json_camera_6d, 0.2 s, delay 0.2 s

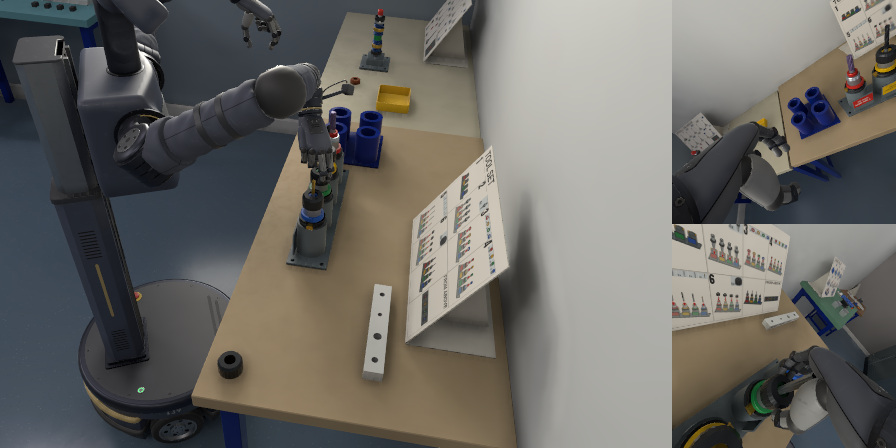R -39 -130 1332, -6 76 65, 28 63 -72, 47, tips 8 16 124, 25 78 125, 7 79 125, -10 43 56, -22 42 51. L -221 -528 1585, -6 76 65, -100 -1 -8, 46, tips 15 -16 124, 24 -77 125, 6 -78 125, -10 -40 66, -21 -39 59. Base. Camera 937, 6 -76 -65
{"right": {"position": [-0.039, -0.130, 1.332], "rotation": [0.958, -0.141, 0.251, 0.282, 0.633, -0.721], "gripper": 0.047, "thumb": [0.008, 0.016, 0.124], "index": [0.025, 0.078, 0.125], "middle": [0.007, 0.079, 0.125], "ring": [-0.010, 0.043, 0.056], "little": [-0.022, 0.042, 0.051]}, "left": {"position": [-0.221, -0.528, 1.585], "rotation": [0.053, 0.648, -0.760, -0.997, -0.012, -0.080], "gripper": 0.046, "thumb": [0.015, -0.016, 0.124], "index": [0.024, -0.077, 0.125], "middle": [0.006, -0.078, 0.125], "ring": [-0.010, -0.040, 0.066], "little": [-0.021, -0.039, 0.059]}, "base": [0.000, 0.000, 0.000]}

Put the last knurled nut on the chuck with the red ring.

{"right": {"position": [-0.038, -0.132, 1.332], "rotation": [0.737, -0.404, 0.542, 0.673, 0.508, -0.538], "gripper": 0.061, "thumb": [0.013, 0.008, 0.124], "index": [0.024, 0.084, 0.125], "middle": [0.006, 0.085, 0.125], "ring": [-0.010, 0.041, 0.061], "little": [-0.021, 0.038, 0.056]}, "left": {"position": [-0.221, -0.528, 1.585], "rotation": [0.053, 0.648, -0.760, -0.997, -0.011, -0.079], "gripper": 0.047, "thumb": [0.015, -0.016, 0.124], "index": [0.024, -0.077, 0.125], "middle": [0.006, -0.078, 0.125], "ring": [-0.010, -0.040, 0.066], "little": [-0.021, -0.039, 0.059]}, "base": [0.000, 0.000, 0.000]}
